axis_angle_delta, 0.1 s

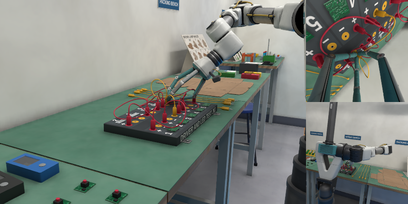R 507 -14 850, 63 38 -68, 58 34 74, 4, tips 0 -6 197, 9 3 199, -9 4 199. Base. Camera 108 947 1102, 42 -87 -25, -90 -44 1

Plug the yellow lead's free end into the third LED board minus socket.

position: 0.2 0.0 0.2; rotation: -0.50 0.86 0.00 2.3; gripper: 2.1; thumb: 0.0 -1.0 0.2; index: 0.6 0.5 0.1; middle: -0.6 0.5 0.1
